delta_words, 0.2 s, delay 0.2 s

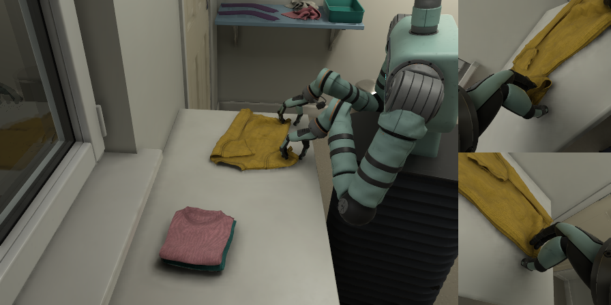R 224 728 1226, -7 100 2, -95 -7 30, 31, tips 13 17 104, 18 61 106, 4 61 105. L 212 728 1015, -7 100 0, 99 7 -12, 31, tips 13 -18 104, 18 -61 106, 3 -61 105. Base. Camera 1542, 1 58 82, 100 -1 0

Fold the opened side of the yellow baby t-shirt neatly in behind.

R left 4 down 1 away 2 tipaway 0 close 25t501517497i499489498m500494499 L left 4 down 2 tipaway 0 close 23t501485497i499510498m500505499 B500500500
